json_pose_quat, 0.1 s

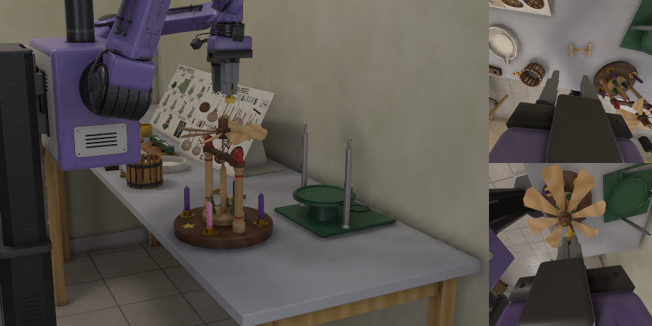R 379 -59 363, 0 -1 -100, 100 -2 0, 5. L 499 271 313, 0 0 -100, 6 -100 0, 44. Base. Camera -245 -1464 591, 41 87 -26, 90 -43 0
{"right": {"position": [0.379, -0.059, 0.363], "rotation": [0.004, 0.713, 0.701, -0.002], "gripper": 0.005}, "left": {"position": [0.499, 0.271, 0.313], "rotation": [0.001, 1.000, 0.030, 0.000], "gripper": 0.044}, "base": [0.000, 0.000, 0.000]}

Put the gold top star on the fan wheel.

{"right": {"position": [0.367, -0.042, 0.347], "rotation": [-0.002, 0.691, 0.723, 0.001], "gripper": 0.000}, "left": {"position": [0.500, 0.270, 0.313]}}
